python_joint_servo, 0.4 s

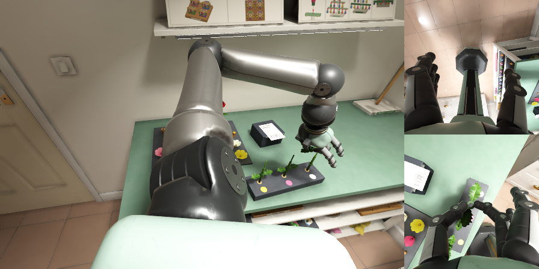R joints -36 102 -145 122 73 -18 -71, -297 -570 190, -38 -32 -87, -72 69 7, 9, tips 0 -16 144, 23 78 145, 0 11 146, -23 78 145. L joints 137 12 -114 99 -71 44 -96, 483 33 334, 0 0 -100, 0 -100 0, 126, tips 0 76 145, 23 -74 147, 0 -74 147, -23 -74 147. Torso joints 669. Base. Head -86 41. Camera 56 -87 645, 6 -75 -65, -100 -7 0
right.servo_j([-0.630, 1.774, -2.526, 2.126, 1.281, -0.320, -1.245])
right.gripper.move(0.009)
right.move_thumb(0.000, -0.016, 0.144)
right.move_index(0.023, 0.078, 0.145)
right.move_middle(0.000, 0.011, 0.146)
right.move_ring(-0.023, 0.078, 0.145)
left.servo_j([2.395, 0.218, -1.991, 1.720, -1.235, 0.762, -1.682])
left.gripper.move(0.126)
left.move_thumb(0.000, 0.076, 0.145)
left.move_index(0.023, -0.074, 0.147)
left.move_middle(0.000, -0.074, 0.147)
left.move_ring(-0.023, -0.074, 0.147)
torso.move(0.669)
base.move(0.000, 0.000, 0.000)
head.move(-1.498, 0.710)

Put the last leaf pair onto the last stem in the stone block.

right.servo_j([-0.661, 1.683, -2.546, 2.092, 1.371, -0.367, -1.259])
right.gripper.move(0.000)
right.move_thumb(0.000, -0.013, 0.143)
right.move_index(0.023, 0.080, 0.144)
right.move_middle(0.000, 0.004, 0.143)
right.move_ring(-0.023, 0.080, 0.144)
